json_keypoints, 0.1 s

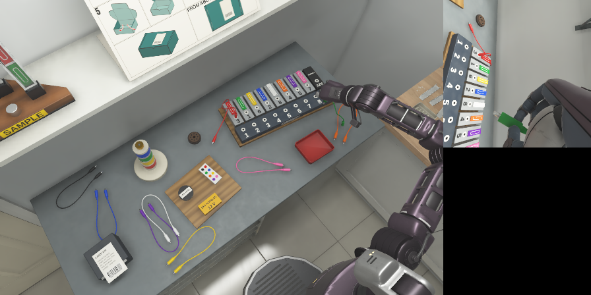R 543 -391 325, 36 -46 -81, 79 61 1, 0, tips 15 29 90, 15 47 92, 6 38 53, -9 36 47, -18 35 43. Base. Camera 229 253 1261, 35 -23 -91, -58 -81 -2
{"arm": {"points": [499.6, -336.3, 422.7, 535.3, -397.5, 325.3, 551.5, -385.0, 325.5], "thumb": [15.2, 29.2, 90.0], "index": [15.5, 46.5, 91.7], "middle": [5.7, 38.0, 53.0], "ring": [-8.9, 36.0, 47.3], "little": [-18.3, 34.8, 43.1]}, "base": [0.0, 0.0, 0.000]}

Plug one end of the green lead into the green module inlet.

{"arm": {"points": [465.0, -374.1, 465.0, 523.6, -440.7, 383.6, 537.2, -426.0, 383.8], "thumb": [18.8, 52.5, 73.1], "index": [21.6, 24.4, 73.6], "middle": [5.7, 38.0, 52.9], "ring": [-9.1, 36.1, 47.1], "little": [-17.8, 34.7, 43.5]}, "base": [0.2, 0.2, 0.000]}
